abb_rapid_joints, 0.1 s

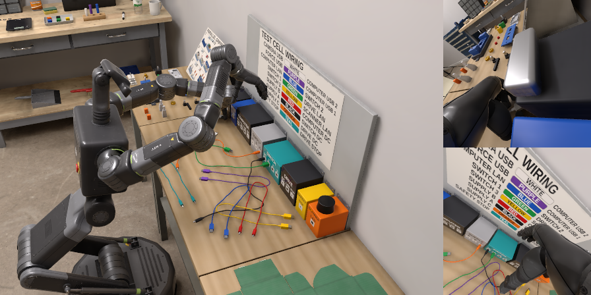R joints 130 21 -77 66 -100 97 -137, 593 -120 374, 0 0 -100, 100 0 0, 96, tips 15 -12 123, 21 106 124, 4 106 125, -13 107 122, -28 104 102. L joints 101 19 -109 42 76 -104 139, 646 331 2, 10 5 -99, 44 -90 0, 14, tips 18 -26 107, 17 -67 108, 7 -43 74, -10 -40 66, -21 -39 60. Torso joints 187. Base. Camera -3 -1412 1183, 29 75 -59, 93 -36 0
T_ROB_R: MoveAbsJ [130.1,21.5,-77.3,65.7,-99.5,97.2,-136.9], vmax, fine, tool0;
T_ROB_R: g_MoveTo 96.0;
T_ROB_R: Set_thumb [15.0,-12.0,123.1];
T_ROB_R: Set_index [21.1,105.6,124.2];
T_ROB_R: Set_middle [4.0,106.3,125.3];
T_ROB_R: Set_ring [-12.5,106.7,121.6];
T_ROB_R: Set_little [-28.1,104.4,102.2];
T_ROB_L: MoveAbsJ [101.5,18.8,-109.1,41.7,76.3,-103.6,138.5], vmax, fine, tool0;
T_ROB_L: g_MoveTo 13.6;
T_ROB_L: Set_thumb [17.8,-26.4,106.7];
T_ROB_L: Set_index [17.3,-66.6,108.2];
T_ROB_L: Set_middle [6.6,-43.4,74.2];
T_ROB_L: Set_ring [-9.6,-40.4,65.8];
T_ROB_L: Set_little [-21.2,-39.1,59.5];
Set_torso [186.7];
Set_base [0.0,0.0,0.0];

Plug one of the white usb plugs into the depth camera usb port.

T_ROB_R: Set_thumb [14.9,-12.0,123.1];
T_ROB_L: MoveAbsJ [100.8,18.6,-109.0,41.3,76.0,-103.1,138.8], vmax, fine, tool0;
T_ROB_L: Set_thumb [17.8,-26.4,106.6];
T_ROB_L: Set_index [17.3,-66.5,108.3];
T_ROB_L: Set_middle [6.6,-43.5,74.3];
T_ROB_L: Set_ring [-9.7,-40.3,65.6];
T_ROB_L: Set_little [-20.9,-39.2,59.6];
